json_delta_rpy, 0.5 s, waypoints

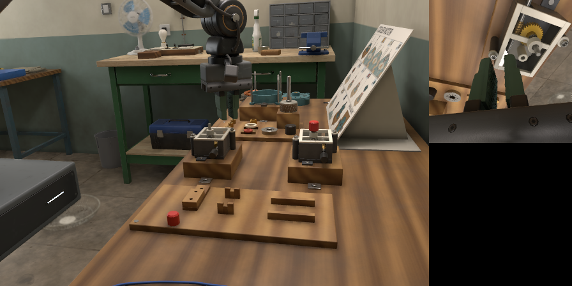R 442 367 119, 0 -1 -100, -87 -49 0, 13. Base. Camera 621 -396 308, -25 92 -31, 97 25 -5

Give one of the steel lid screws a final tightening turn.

{"arm": {"position": {"x": 6.2, "y": 4.2, "z": -14.4}, "rotation": {"roll": 0.2, "pitch": 0.1, "yaw": 41.2}}}
